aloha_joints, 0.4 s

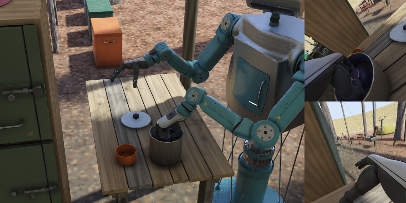R joints 22 20 0 119 7 -73 81, 581 -301 202, 65 45 -62, 57 -82 1, 96, tips 15 -12 123, 21 106 124, 4 106 125. L joints 56 14 -61 95 21 -84 50, 532 16 92, 0 0 -100, -98 20 0, 19, tips 17 -24 107, 17 -70 108, 6 -45 64. Torso joints 313. Base. Camera 1117 1037 992, -39 -76 -53, -90 44 2
[0.972, 0.241, -1.062, 1.664, 0.369, -1.458, 0.881, 0.20, 0.017, -0.024, 0.107, 0.017, -0.070, 0.108, 0.006, -0.045, 0.064, 0.381, 0.354, 0.000, 2.069, 0.119, -1.277, 1.416, 1.00, 0.015, -0.012, 0.123, 0.021, 0.106, 0.124, 0.004, 0.106, 0.125, 0.313, 0.000, 0.000, 0.000]

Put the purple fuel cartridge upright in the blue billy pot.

[0.972, 0.241, -1.061, 1.664, 0.369, -1.459, 0.881, 0.29, 0.016, -0.017, 0.107, 0.016, -0.076, 0.108, 0.006, -0.044, 0.072, 0.380, 0.354, 0.001, 2.069, 0.119, -1.277, 1.416, 1.00, 0.015, -0.012, 0.123, 0.021, 0.106, 0.124, 0.004, 0.106, 0.125, 0.313, 0.000, 0.000, 0.000]
